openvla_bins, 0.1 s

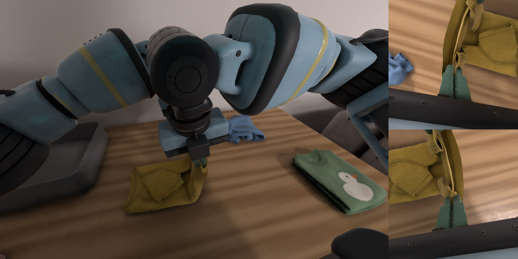R 12 70 298, 14 68 72, 96 -26 6, 4. L -14 0 389, 19 80 58, -96 28 -8, 4. Base. Head -16 38. Camera 1166, 0 -78 -62

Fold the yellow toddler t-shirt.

120 129 126 128 128 128 4 120 129 126 128 128 128 0 128 128 128 128 128
